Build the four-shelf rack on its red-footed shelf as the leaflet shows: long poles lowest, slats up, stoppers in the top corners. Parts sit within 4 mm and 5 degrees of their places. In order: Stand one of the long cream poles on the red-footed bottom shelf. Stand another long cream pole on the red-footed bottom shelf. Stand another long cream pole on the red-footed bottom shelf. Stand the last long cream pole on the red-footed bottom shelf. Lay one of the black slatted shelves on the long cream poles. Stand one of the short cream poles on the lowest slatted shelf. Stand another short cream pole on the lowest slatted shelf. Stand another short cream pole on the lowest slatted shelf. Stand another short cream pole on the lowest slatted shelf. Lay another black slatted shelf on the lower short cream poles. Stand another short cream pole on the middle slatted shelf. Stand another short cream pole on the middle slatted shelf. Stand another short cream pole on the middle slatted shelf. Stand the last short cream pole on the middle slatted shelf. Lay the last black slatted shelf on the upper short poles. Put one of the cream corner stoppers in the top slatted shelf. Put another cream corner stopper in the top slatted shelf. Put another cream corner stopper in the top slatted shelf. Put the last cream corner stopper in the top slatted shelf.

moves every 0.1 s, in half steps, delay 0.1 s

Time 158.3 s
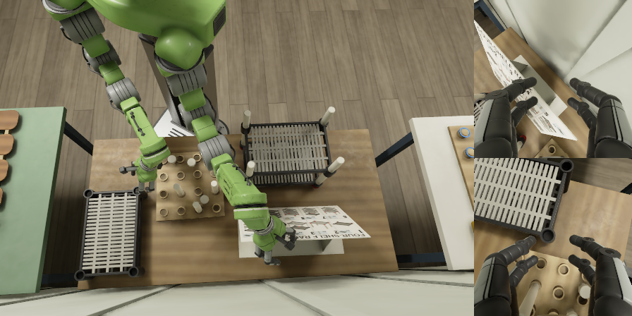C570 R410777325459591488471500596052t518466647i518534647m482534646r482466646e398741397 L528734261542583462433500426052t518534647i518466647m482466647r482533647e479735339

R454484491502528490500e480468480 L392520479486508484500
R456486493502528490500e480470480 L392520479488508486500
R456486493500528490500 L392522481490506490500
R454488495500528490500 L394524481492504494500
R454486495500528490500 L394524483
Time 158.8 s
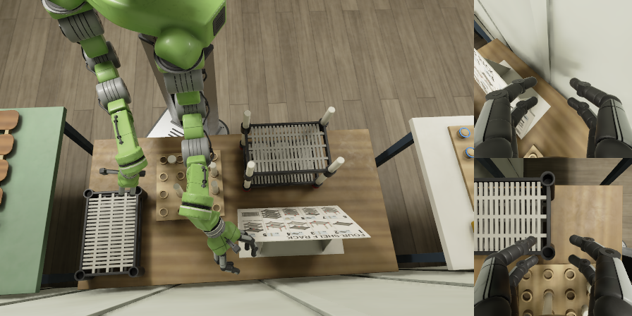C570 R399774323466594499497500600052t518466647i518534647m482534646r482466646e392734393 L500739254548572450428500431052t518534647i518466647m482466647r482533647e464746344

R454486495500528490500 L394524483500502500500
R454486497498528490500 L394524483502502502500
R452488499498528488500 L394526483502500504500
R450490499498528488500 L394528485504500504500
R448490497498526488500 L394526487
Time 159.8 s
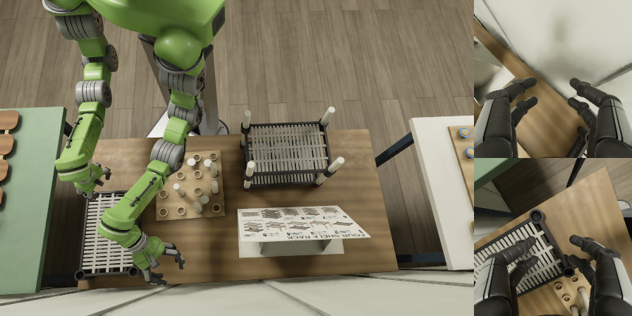C570 R373770320489599506546500589052t518466647i518534647m482534646r482466646e377732390 L445755246546575453428501431052t518534647i518466647m482466647r482533647e440744339

R436514501494526490500 L398544493502502504500
R438526503494522490500 L404550493502502504500
R446534503494518492500 L410558493
R456542503496514496500 L420570495502500504500
R468546502496510498500 L434576497
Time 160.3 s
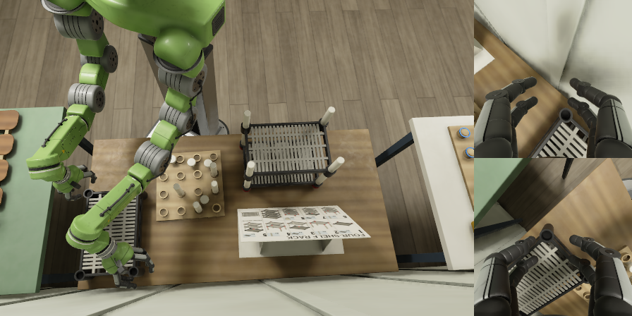C570 R358776320498600502562500578052t518466647i518534647m482534646r482466646e369741391 L420769244544577454427501431052t518534647i518466647m482466647r482533647e429743336

R480546502 L458570499
R490540502 L480556502
R496524502 L494530502
hold
L502498502
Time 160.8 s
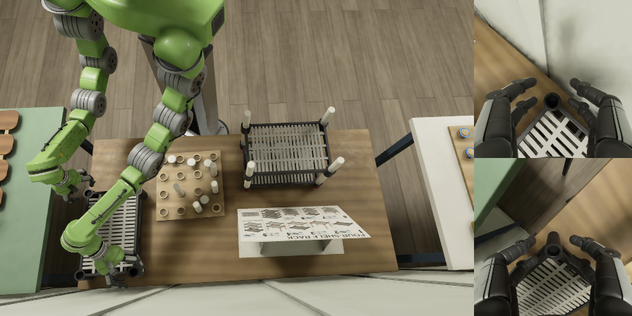C570 R354786320499600501565500576052t518466647i518534647m482534646r482466646e368748392 L411783243544578455428501431052t518534647i518466647m482466647r482533647e426744336

hold
hold
hold
R502498502
R502496504
hold
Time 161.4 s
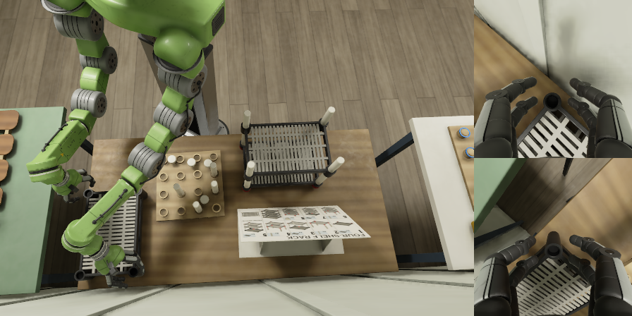C570 R355785320498600501565500576052t518466647i518534647m482534646r482466646e368748392 L412783243543578455427500431052t518534647i518466647m482466647r482533647e427745336

hold
hold
R500522502500500498500 L502520502
R500544500t500503500i500497500m500497500r500503500e498518502 L502540502t500499500i500501500m500501500r500499500
R500552500t500505499i500493499m500494499r500506499e500522502 L502550502t500495499i500507499m500507499r500493499e500506500
R500544502500500500500t500502500i500498500m500498500r500502500e500512502 L500544500t500498500i500502500m500502500r500498500e500510500
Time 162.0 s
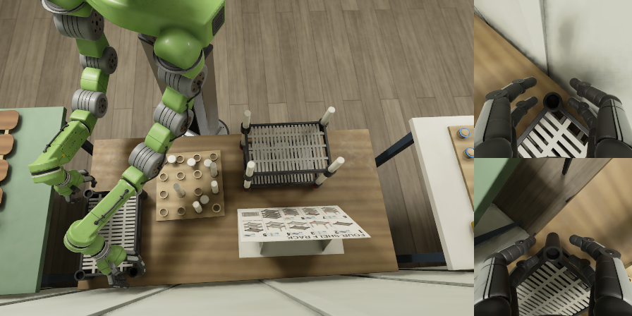C570 R354791320499600501565500576050t518467647i518533647m482533646r482467646e368751392 L412789243543578455427500431051t518533647i518467647m482467647r482533647e427746336

R502528502e500518502 L500530502t500495499i500507499m500507499r500493499e500508498
R502514504t500503500i500498500m500498501r500501501e500510498 L502512502t500498500i500502500m500502500r500498500e500506500
Rt500509500i500495500m500492500r500508500e500506498 L502502504t500495500i500505500m500505500r500495500e500498498
R500500504500498500500t500506500i500490500m500490500r500510500 Lt500496500i500504500m500504500r500496500
Rt500505500i500495500m500495500r500505500 Lt500496500i500504500m500504500r500496500
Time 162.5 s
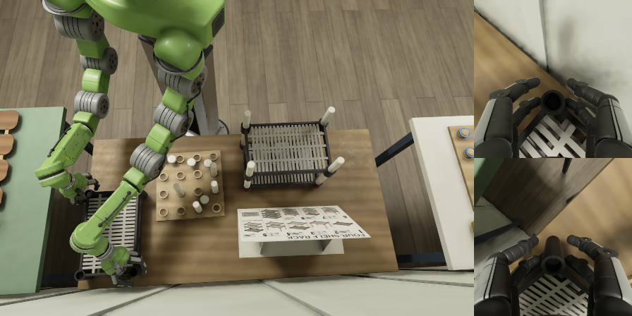C570 R355797320499600501565499576038t518474647i518528647m482527647r482473647e368753393 L412794243543578455428500431038t518527646i518473646m482473646r482527646e427747336

Rt500504500i500495500m500495500r500499500 Lt500496500i500505500m500505500r500501500
Rt500504499i500496499m500495499r500505499 Lt500496500m500499500r500501500
Rt500510496i500486495m500484495r500517495 L500498502i500505499m500506499r500494499
Rt500516493i500477490m500474489r500527489 Lt500489496i500517494m500519494r500479494
Rt500515494i500479491m500474489r500528489 Lt500481491i500528486m500532486r500467486
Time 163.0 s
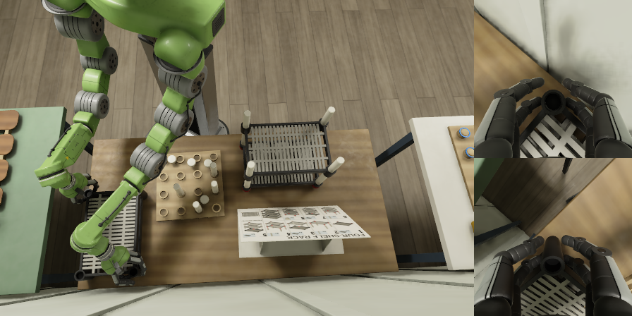C570 R355797320499600502564499577017t518483645i518516644m482523647r482475647e368753393 L412794243543578455427500431026t518521646i518480646m482475647r482525646e427747336

R500496502t500506498i500491497m500478492r500523492 Lt500482492i500525488m500532486r500468486
R500490502t500488505i500516507m500498500r500504500e500492498 L500492502t500508504i500487505m500503500r500497500e500492498
R500480502m500497500e500482498 L500480502r500497501e500482498
R500470502r500505500e500474496 L500468502m500504501r500496501e498474498
R500460502m500495500r500507500e500468496 L500458504i500492503r500494500e498470498
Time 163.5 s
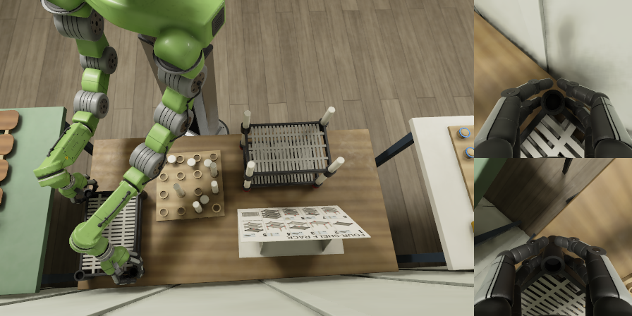C570 R355795320499600502564499577015t518483645i518514645m482524647r482475647e368751393 L412793243543578455427500431013t518516645i518487644m482476647r482525647e427746336

R500460502m500494499r500508499e498468496 L502458504m500507499r500493499e498468498
R500466502m500493499r500508499e500468498 L502464502r500492498e498466496
R500470502m500492498r500509498e500470498 L502470502m500508498e498468496
R500470502m500491498e500470498 L500468502m500509498r500491498e498468496
R500470504r500510497e498472498 L500468502m500510497r500491497e498468498
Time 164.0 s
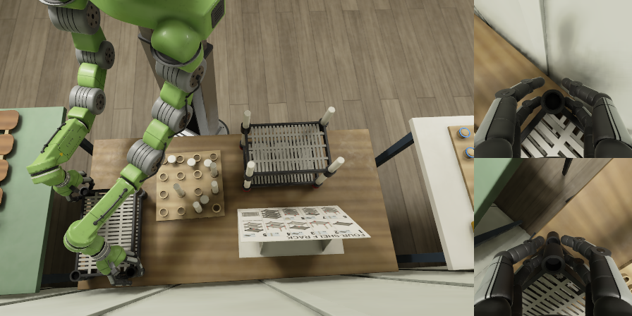C570 R355786320499600502564499577025t518480646i518520646m482525648r482476648e368742393 L412783243543578455427500431026t518521647i518479647m482475648r482524648e427737336

R500470504m500490497e500472498 L500470502r500490497e498468498
R500470504m500489497r500511496e500472498 L500470502m500511497e498470498
R500470502r500511496e500470498 L500468502m500511496r500489496e498470498
R500470502m500488497r500512496e500470498 L502468502m500512496r500488496e500470498
R500468502m500487496e500470498 L502468502e500468498
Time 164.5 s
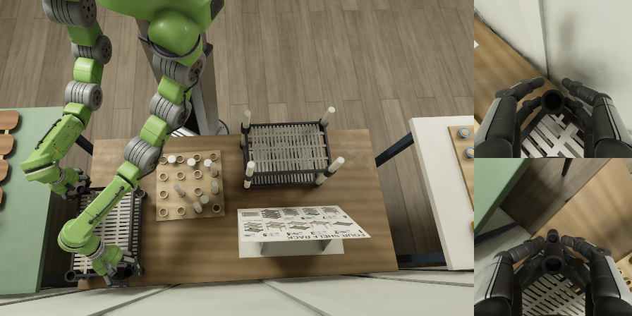C570 R355778320499600502564499577025t518480646i518520646m482524648r482476648e368735393 L412776243543578455427500431026t518521647i518479647m482476648r482524648e427730336

R500466502r500513496e500470498 L500468502m500513496r500487496e498468498
R500470504m500486495e500472498 L500470504m500514496e498470498
R500470504m500486495r500514495e500472498 L500470504m500514495r500486495e498470498
R500468502m500485495r500515495e500472498 L500468504m500515495e498468498
R500470502e500472496 L500468502r500485495e498468496
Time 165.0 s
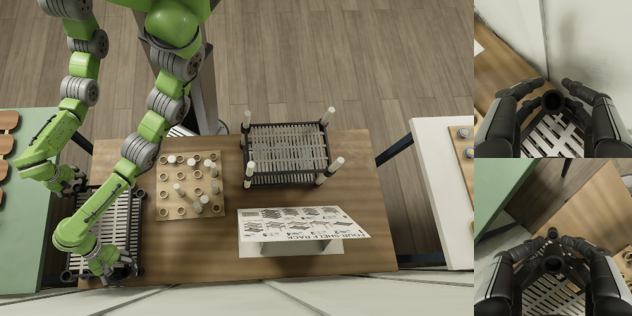C570 R355772320499600502564499577025t518480646i518520646m482524647r482476647e368729393 L412769243543578455427500431026t518521647i518479647m482476647r482524647e427724336

R500470502m500484495r500516495e500472498 L502468502m500516495r500484495e498470498
R500472502r500516494e500472498 L502472502e500470498
R500468502m500483494r500517494e500470498 L500470502m500517495r500483495e498468498
R500468504e500470498 L500468504m500517494r500483494e498468498
R500468504m500482494r500518494e500470498 L500466504m500518494r500482494e498468498
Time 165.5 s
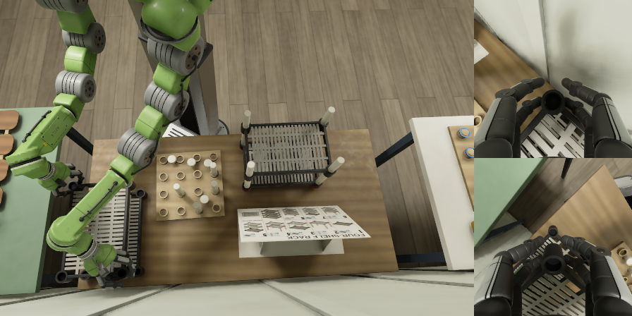C570 R355763320499600502564499577025t518480646i518520646m482524647r482476647e368720393 L412761243543578455427500431026t518521647i518479647m482476647r482524647e427715336

R500468502e500470498 L500466504r500481494e498468498
R500468502m500481493r500519493e500470496 L500468502m500519494e498468496
R500470502e500472498 L500470502r500480493e498470496
R500470502m500480493r500520493e498474496 L502472504e500470498
R500470504e500474498 L502470504m500520493r500479493e500470498
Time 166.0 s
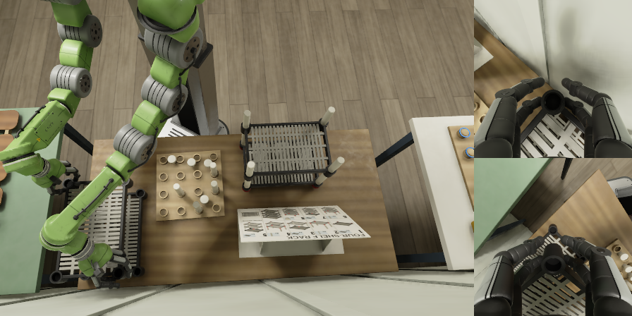C570 R354757320499600502564499577025t518480646i518520646m482524647r482476647e368714393 L412754243543578455427500431026t518521647i518479647m482476647r482524647e427709336

R500470504m500479493e500472498 L500468504m500521493e498470498
R502474504r500521492e500472498 L500470504r500478493e498470496
R500470502m500478492e500472496 L500470502m500522493r500478492e498470496
R500470502r500522492e500472496 L500472502r500477492e498470496
R500470502m500477492e500472498 L500472502m500523492e498470498
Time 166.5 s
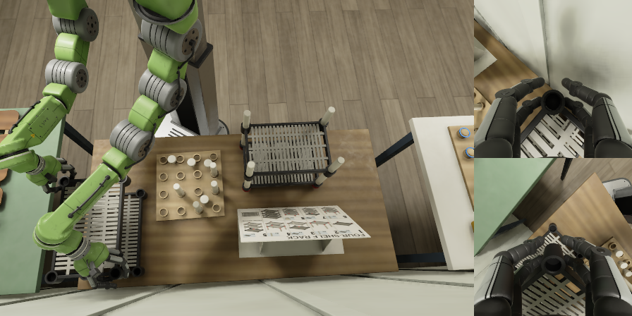C570 R355749320499600502564499577025t518480646i518520646m482524647r482476647e368705393 L412747243543578455427500431026t518521647i518479647m482476647r482524647e427700336

R500470504r500523491e500472498 L500468504r500476492e498470498
R500472504e500474498 L502470504r500476491e500470498
R500470504m500476491r500524491e500472496 L502468504m500524492e498470498
R500470502e500472496 L502470504m500524491r500475491e498470496
R500472502m500475491r500525491e500474496 L500472502m500525491e498470496
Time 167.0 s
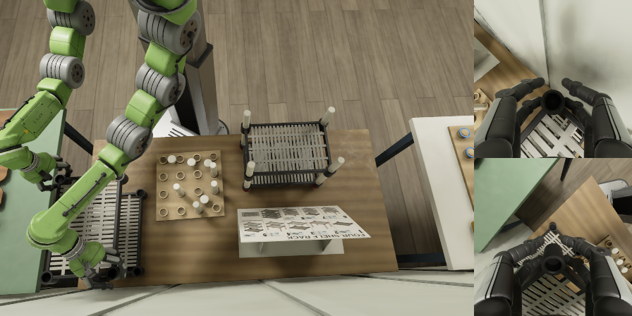C570 R355742320499600502564499577025t518480646i518520646m482523647r482477647e368698393 L412739243543578455427500431026t518521647i518479647m482476647r482523647e427693337

R500480502r500525490e500478498 L500480502r500474490e498474496
Rm500474490e500484500 Lm500526491e498480498
Rr500526490 Lm500526490r500473490
Rm500473490 Lm500527490
Rr500527489 Lr500473489
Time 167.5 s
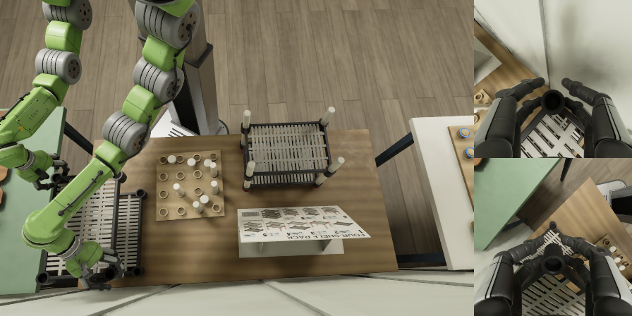C570 R354739320499600502564499577025t518480646i518520646m482523647r482477647e368695393 L412737243543578455428500431026t518521647i518479647m482477647r482523647e427690336

Rm500473489 Lm500527489r500472489
Rm500472489r500528489 Lm500528489
R500490502 L502490506500498500500
R494472498498494500500 L508472510500494500500m500529489r500471488
R486452490496488500500m500471488r500529488 L518452516500488500500m500529488
R480434478496478498500 L534436526498480498500r500470488
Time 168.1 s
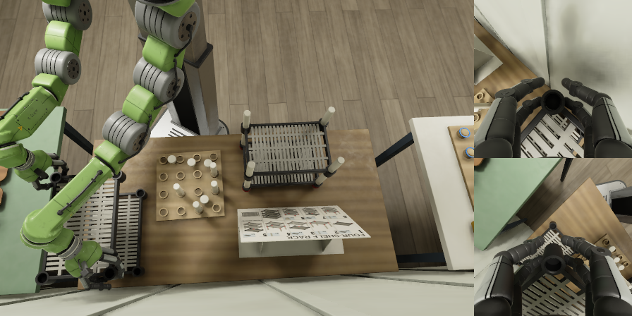C570 R354736319499600501562500579025t518480646i518520646m482523647r482477647e367693392 L413733244544578456430500429026t518521647i518479647m482477647r482523647e428689337

R482434468498472496500m500470488r500530488 L548434531498472498500m500530488
R496454466498472494500 L562454535500470498500r500469487
R512480470496472494500m500469487r500530487 L570480537500470496500m500530487
R522500470496470494500r500531487 L581500545500470496500m500531487
R526508468496468494500 L587506555500466496500r500468486
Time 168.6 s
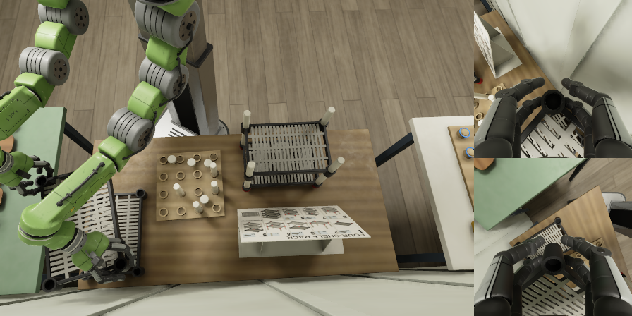C570 R352726311503600499541500591025t518480646i518520646m482523647r482477647e365684384 L428723252555577466448499415026t518521647i518479647m482477647r482523647e433690340

R528504468496468494500m500468487 L587504563500466496500
R532498470496466494500m500468486 L583498567500466496500m500532486r500467486
R534488470498466494500m500467486r500532486 L579490569500464496500r500467485
R536480474498468494500 L575482571502466496500
R540470475498470494500r500533486 L571470571502468496500r500466485
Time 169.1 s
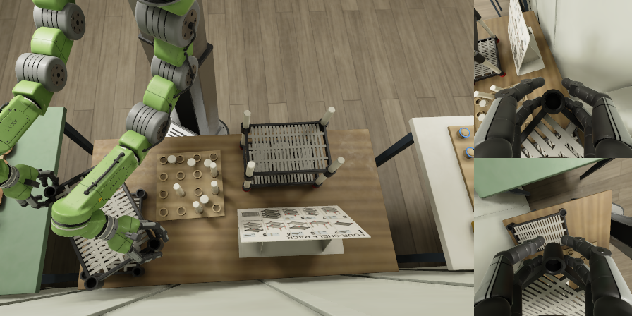C570 R360726301509600500512499599025t518480646i518520646m482523647r482477647e366679376 L450723268564575483475499403026t518521647i518479647m482477647r482523647e443693348

R540468481498474494500m500466485 L563466565502472498500m500533485r500466484
R532470490498482496500r500533485 L547472549500478498500r500465484
R522480498498490498500 L528482534502486498500m500534485
Rm500465485r500534485 L512490518
R500496504m500465484 Lm500534484r500464483
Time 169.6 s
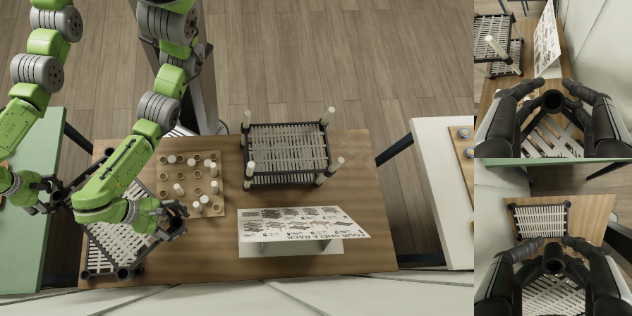C570 R368720297512599501495500600025t518480646i518520646m482523647r482477647e369674373 L462717280566575495493499400026t518521647i518479647m482477647r482523647e448689353

R498498504 Lm500535484
Rm500464483r500535484 Le500484502
Lm500535483r500463482e498486500
Lm500536483
Rm500463483r500536484
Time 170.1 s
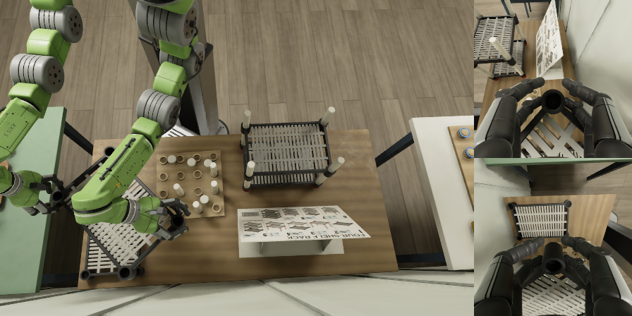C570 R368720297512599501495500600025t518480646i518520646m482523647r482477647e369674373 L463717280567574496494500400026t518521647i518479647m482477647r482523647e448687353

Rr500536483
Lm500537482r500462481
Rr500537482
Rm500463482 B499500502
B499501505
Lm500537481 B498501508
